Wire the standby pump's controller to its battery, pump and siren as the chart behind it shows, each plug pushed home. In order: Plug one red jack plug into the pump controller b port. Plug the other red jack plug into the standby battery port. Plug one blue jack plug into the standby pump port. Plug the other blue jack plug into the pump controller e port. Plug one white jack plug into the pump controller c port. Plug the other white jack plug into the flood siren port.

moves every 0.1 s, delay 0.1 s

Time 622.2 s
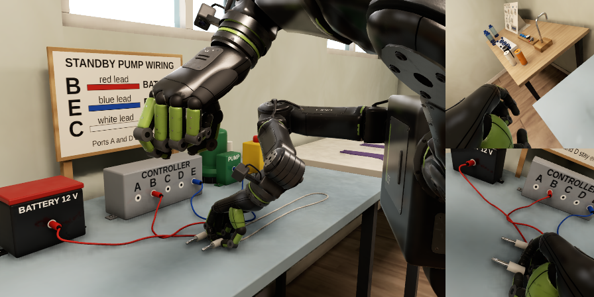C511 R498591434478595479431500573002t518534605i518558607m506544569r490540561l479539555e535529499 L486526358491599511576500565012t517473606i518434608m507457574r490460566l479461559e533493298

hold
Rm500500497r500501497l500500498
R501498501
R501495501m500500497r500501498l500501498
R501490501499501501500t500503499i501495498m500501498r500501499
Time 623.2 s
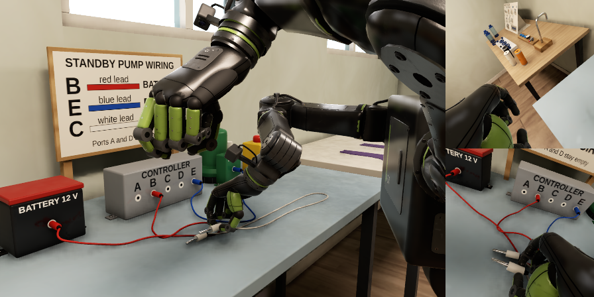C511 R496580439475595479449505586002t518534606i518558608m506544566r490542558l479541553e536523500 L486526358491599511576500565012t517473606i518434608m507457574r490460566l479461559e533492298

R496479523495525498500e506462500
R496479524495527498500e507466500
R495481524494527498500i501496498e507473499
R495485525494527498500t500500499e507483503
R495492526494526499500e506491504
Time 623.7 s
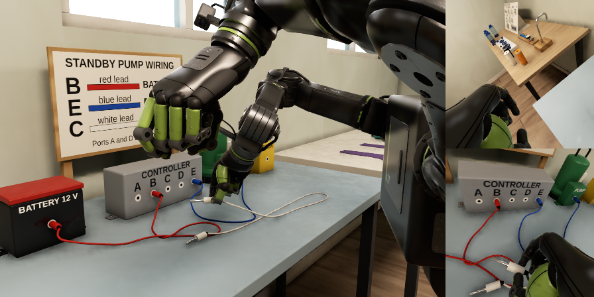C511 R493571451469594483492515599002t518534606i519558608m506544566r490542559l479541553e539507501 L486526358491599511576500565012t517473606i518434608m507457574r490460566l479461559e533492298

R494498527495526500500i500497499e506491504
R494503528495526501500t500501500e505497506
R494506528494527502500e504506509
R493510528494527502500e502512509
R492512525495525502500e500512506
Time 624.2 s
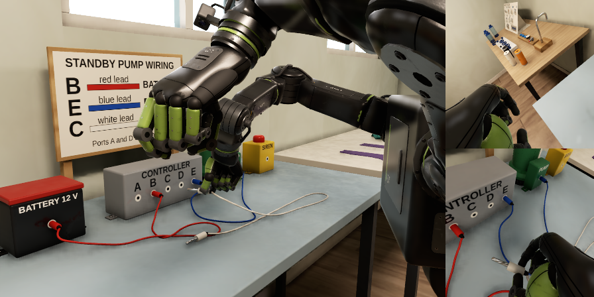C511 R489573466461592491541526588003t518533606i518558608m506544566r490542559l479541553e542508505 L486526358491599511576500565012t517473606i518434608m507457574r490460566l479461559e533492298

R492513520496520502500
R492512515497515502500t500502499
R494508509498510501500t500501499
R496505505
R498502502500501500500r500500501
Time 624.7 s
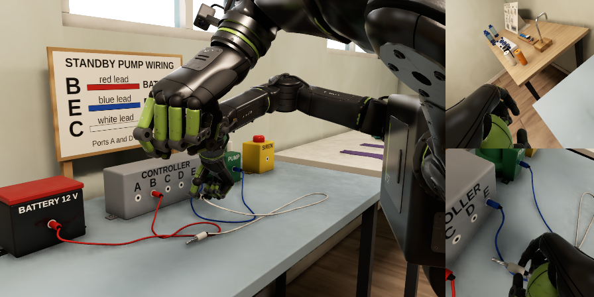C511 R484579474458591497561531573003t518533606i518558608m506544566r490542559l479541553e541513506 L486526358491599511576500565012t517473606i518434608m507457574r490460566l479461559e533492298

hold
hold
R501499500500500501500
hold
R501499501
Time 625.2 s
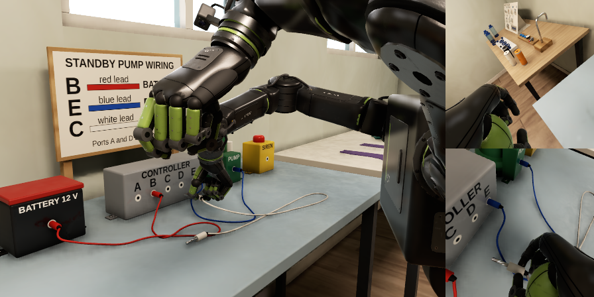C511 R484580473457590497561531573003t518533606i518558608m506544566r490542560l479541553e541513506 L486526358491599511576500565012t517473606i518434608m507457574r490460566l479461559e533492298

hold
R499499503
R496499506
R492499510
R489499512
R488499513
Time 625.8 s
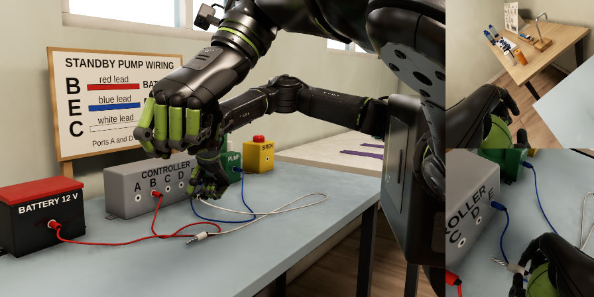C511 R481579476457590497561531573003t518533606i518558608m506544566r490542560l479541553e541513506 L486526358491599511576500565012t517473606i518434608m507457574r490460566l479461559e533492298

R489499513
R491499511
R494500507
R498499503
R500499501
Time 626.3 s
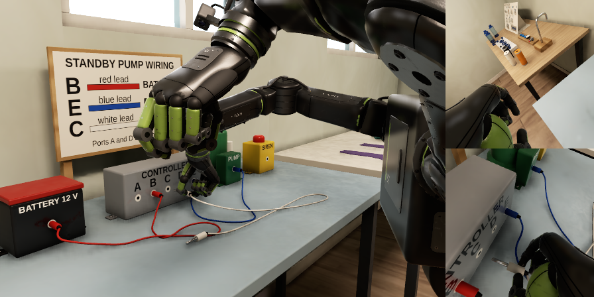C511 R476580482457590497561531573003t518533606i518558608m506544566r490542560l479541553e541514506 L486526358491599511576500565012t517473606i518434608m507457574r490460566l479461559e533492298

hold
hold
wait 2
R499499502
R497499503501501501500
R496500504
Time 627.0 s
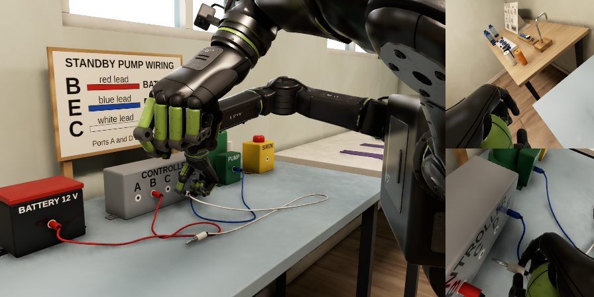C511 R475580482457590498561531573003t518533606i518558608m506544566r490542560l479541553e540514505 L486526358491599511576500565012t517473606i518434608m507457574r490460566l479461559e533492298

R495500505501501501500
R495500505501501501500
R496499504
R496499504
R496499505
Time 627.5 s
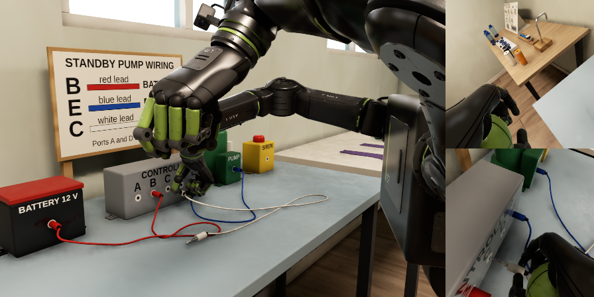C511 R471580485456590500562531573003t518533606i518558608m506544566r490542560l479541553e539515504 L486526358491599511576500565012t517473606i518434608m507457574r490460566l479461559e533492298

R497499504
R498498503
hold
hold
hold
R501499501t499503498i501495497
